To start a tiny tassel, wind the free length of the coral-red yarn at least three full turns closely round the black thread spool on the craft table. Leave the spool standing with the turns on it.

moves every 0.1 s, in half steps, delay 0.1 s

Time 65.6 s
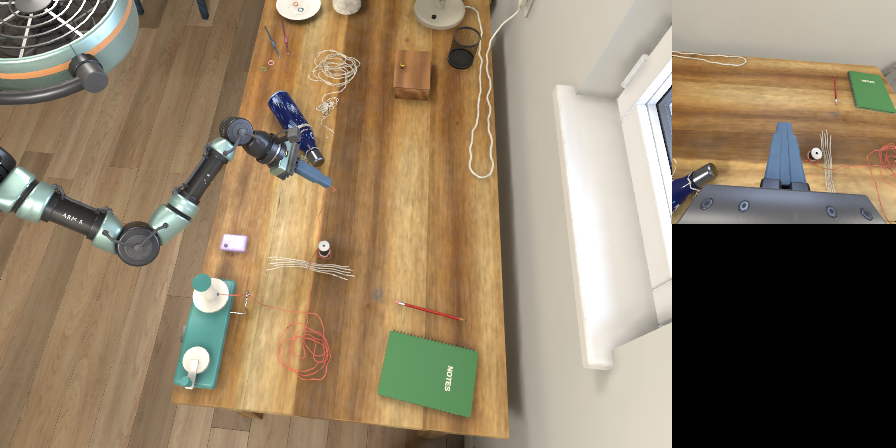C564 R498756401574566487484499401000e401729354

R575514429502508501500
R558512413500508500500
R535514401500506500500
R514514398502506501500
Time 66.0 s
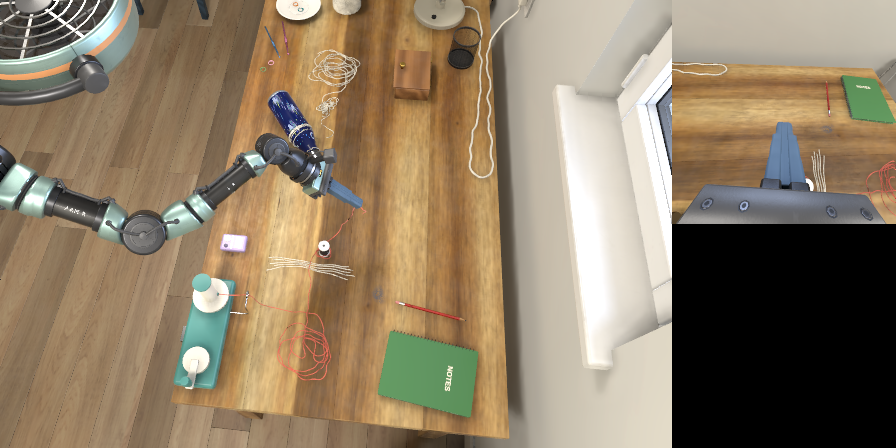C564 R515759385573566483478500403000e405723354

R489514399502508501500
R468514403500508500500
R446516414499508502500
R430514428499508502500
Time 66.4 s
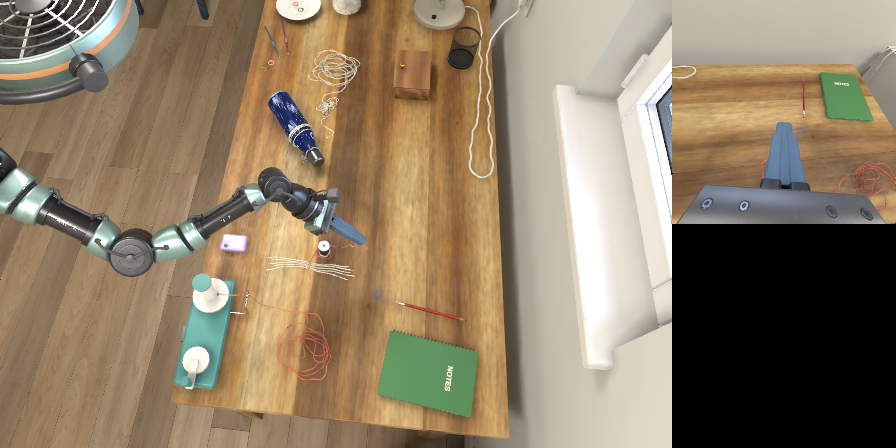C564 R513762365572567480473500404000e400726345

R415514447499508502500
R404516466501508503500
R400514491501508503500
R400514512499508502500
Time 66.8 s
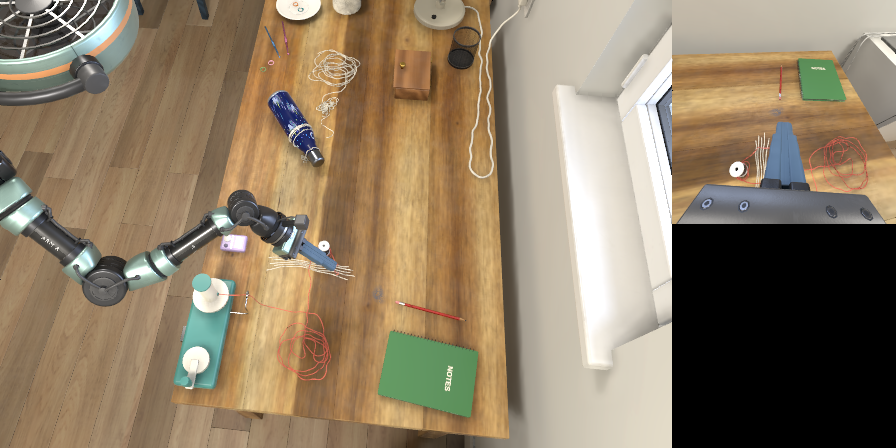C564 R492766352569568476467500406000e380740334

R405514537500506500500
R414514558
R431514576
R450514589e492524544
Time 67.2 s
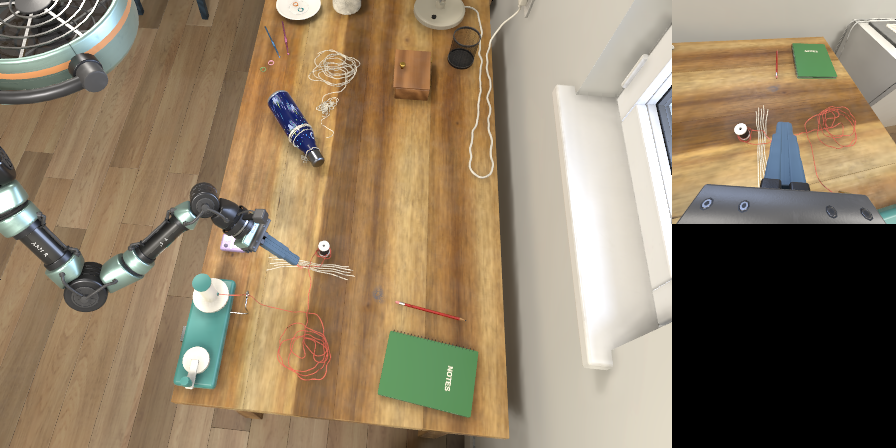C564 R472768362569568474464501407000e369749339

R472514598
R492514603
R516514600
R538514593
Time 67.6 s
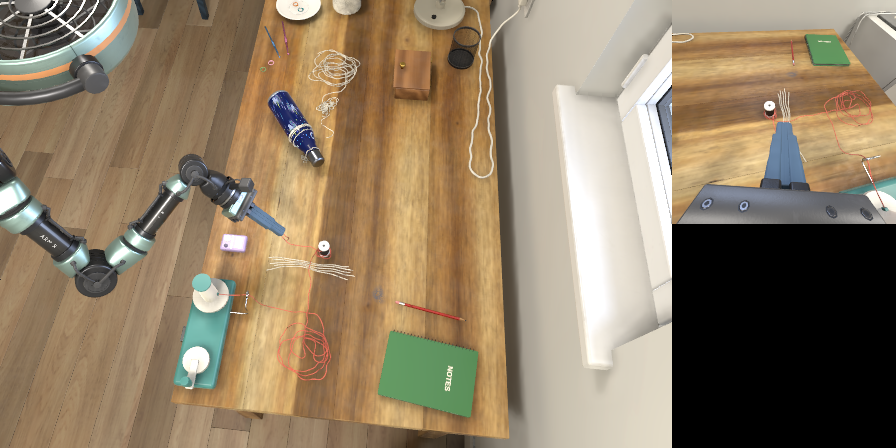C564 R468771383568568474464500407000e376750350

R558514582
R575512568
R590512549
R598512528
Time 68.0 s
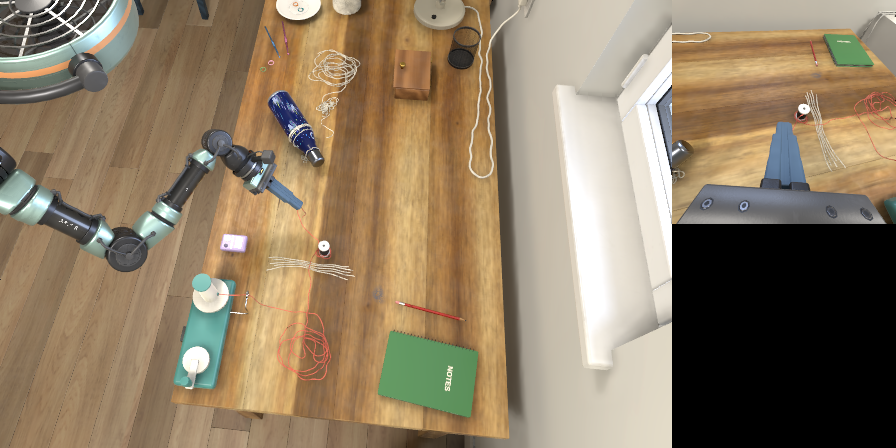C564 R479774398568568473463499407000e389743358

R603512503
R602512480
R593512455
R583512436
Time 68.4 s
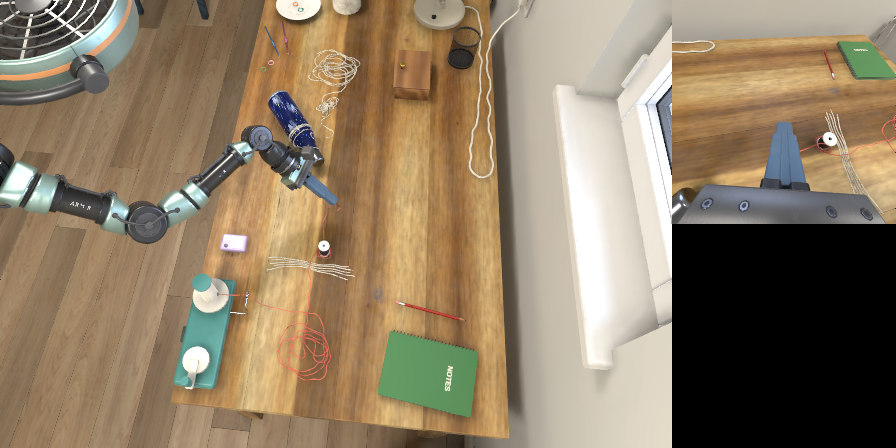C564 R503777399568568473463499407000e403729369

R567514418
R547514405
R523514394
R503514394
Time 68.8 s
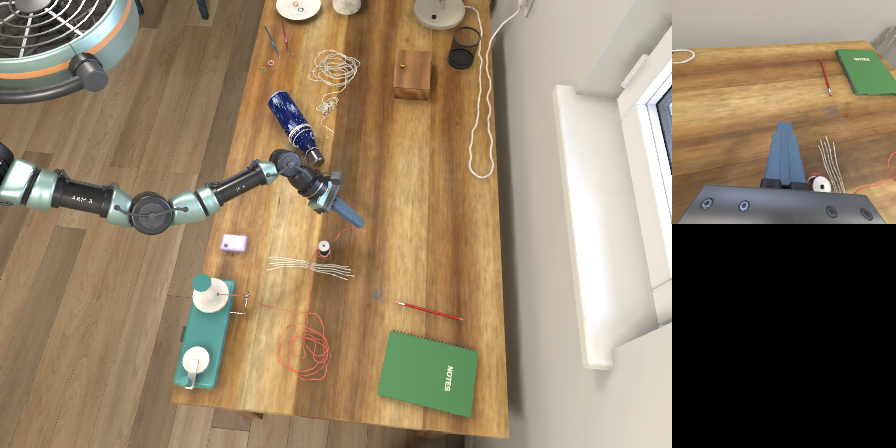C564 R516780381568568473464500407000e405726364

R476516401
R456516408
R436516420
R422516435
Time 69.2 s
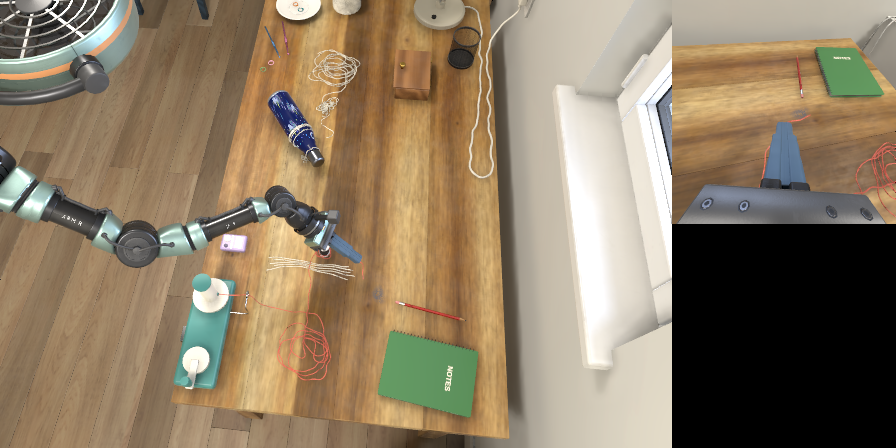C564 R511783363568568474464500407000e397733352

R410518460
R402518479499500502500
R401520503
R403520525
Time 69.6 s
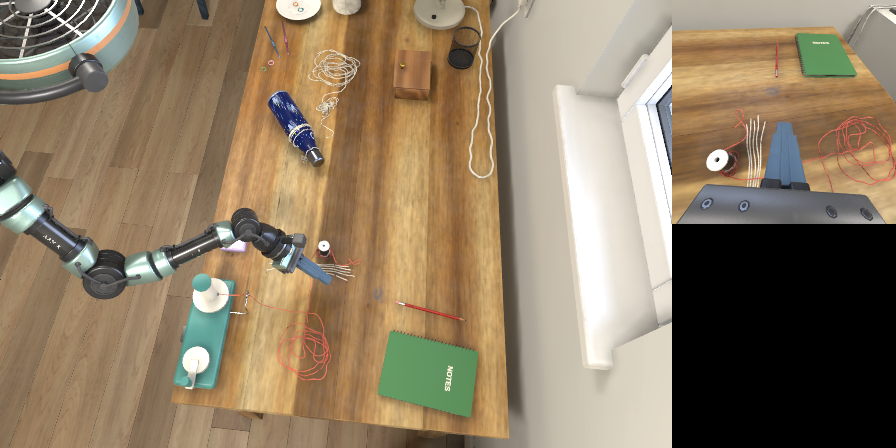C564 R489787352568568474464500407000e372749343

R411524547
R424526566
R441532580
R459534589
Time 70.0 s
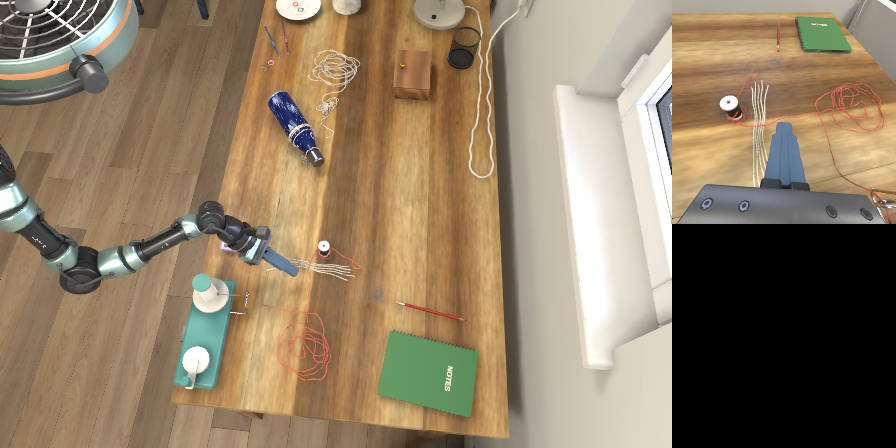C564 R472791362568568474464500407000e359757351

R483528595
R503520595
R521512579
R528504561
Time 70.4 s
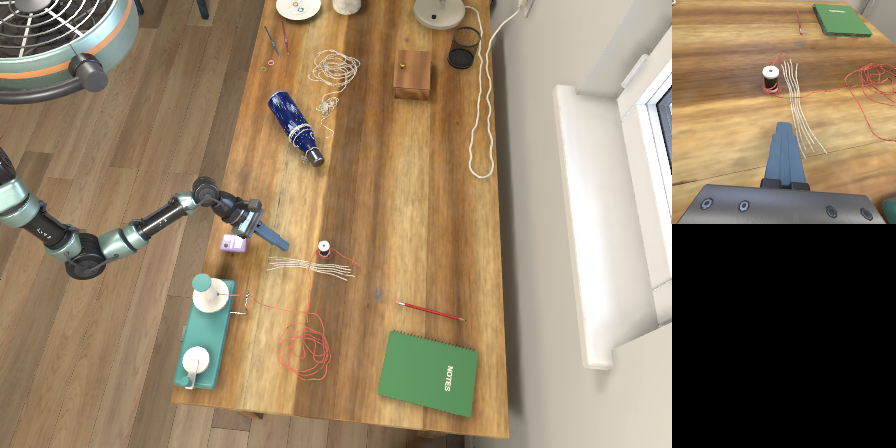C564 R467797382568568474464500407000e360758359

R528500545
R524500531
R514500517
hold
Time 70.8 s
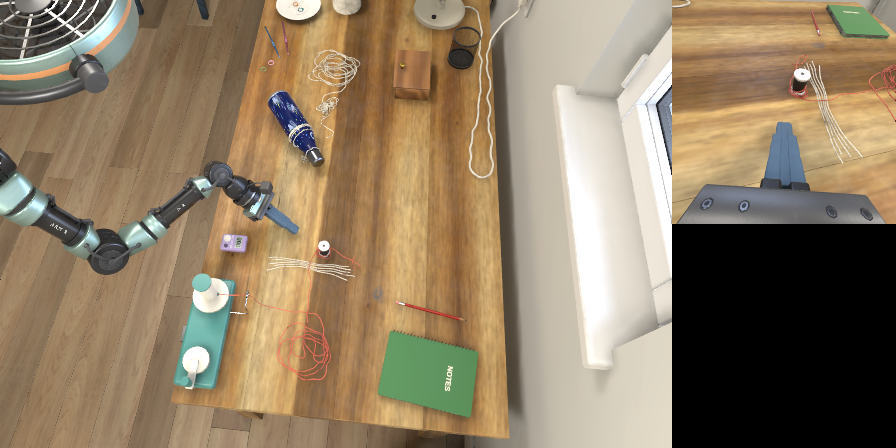C564 R474798393568568473464499407000e374753360

hold
hold
hold
R495472502500500500519
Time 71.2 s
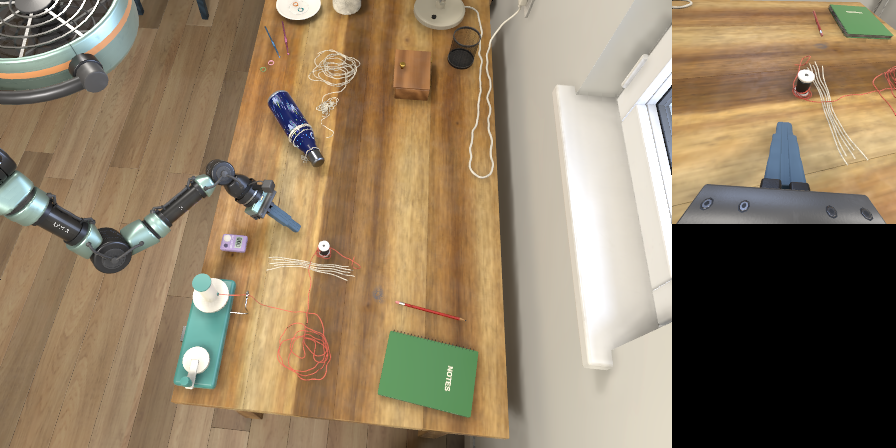C564 R474798393568568474464500407000e374753360

R489442503500500500537
R488430505
R488430505500500500540
R488432505500500500528
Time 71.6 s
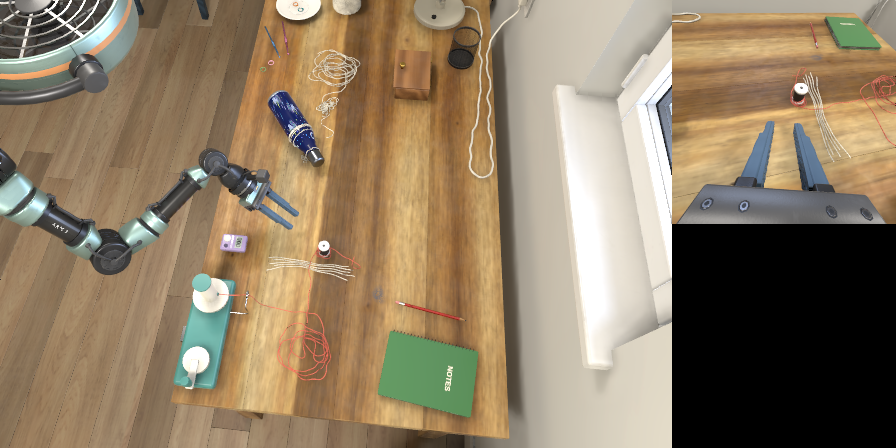C564 R471784394568568474464500407043e375753359

R489432503500500500525
R491444504
R492456502500502500503
R495472502
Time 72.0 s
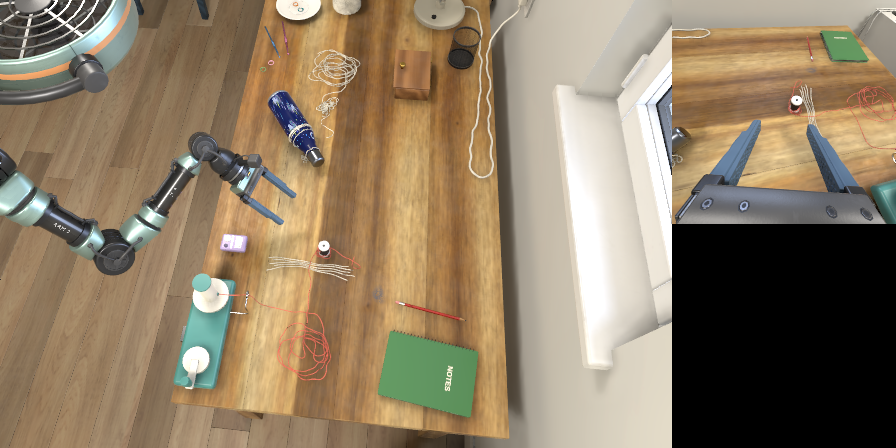C564 R469772395568568474464500407071e377751358

R497486501
R500494500
hold
hold
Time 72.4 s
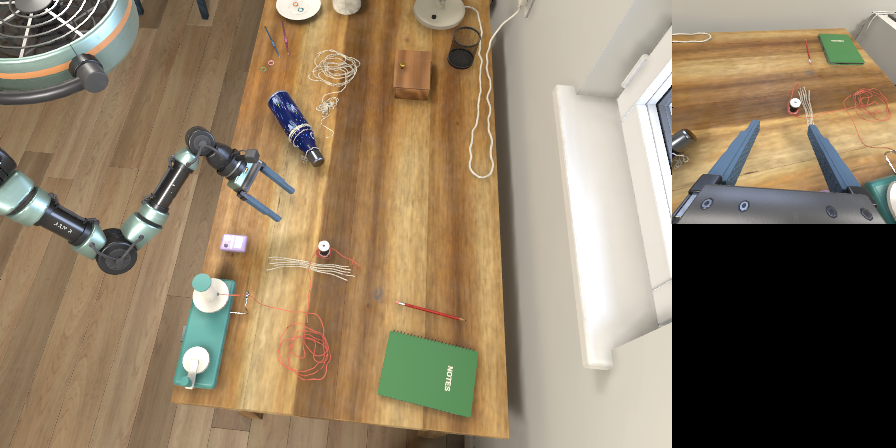C564 R469769395568569474464500407071e379750358

hold
hold
R500500500
hold
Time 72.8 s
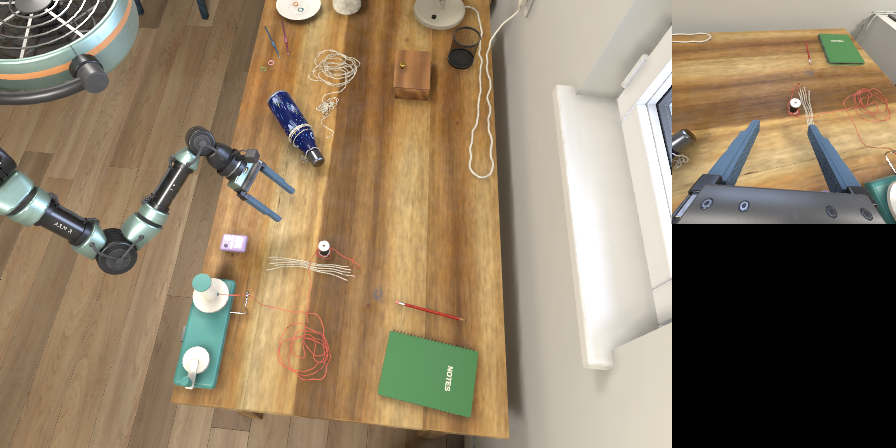C564 R469769395568569474464500407071e379750358

hold
hold
hold
hold
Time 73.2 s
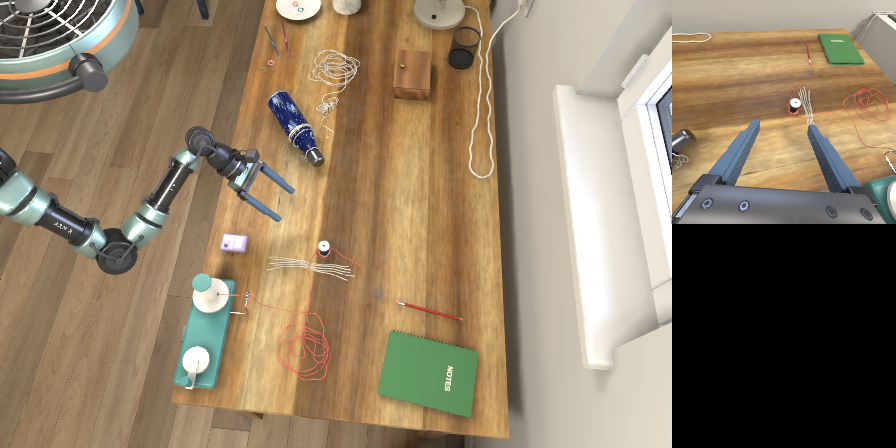C564 R469769395568569474464500407071e379750358

done
